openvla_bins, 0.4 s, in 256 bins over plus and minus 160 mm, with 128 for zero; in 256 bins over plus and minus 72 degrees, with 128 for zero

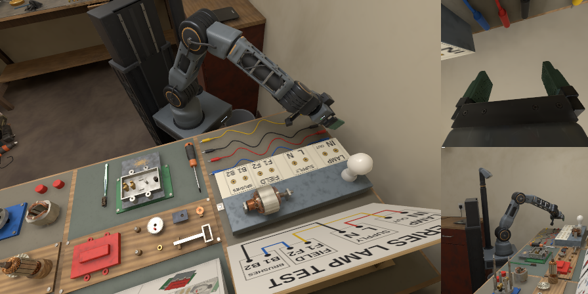R 372 -115 699, 82 16 56, -23 -79 56, 94. Base. Camera 643, -8 -57 -82

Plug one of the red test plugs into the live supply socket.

131 128 129 128 128 128 255 128 128 128
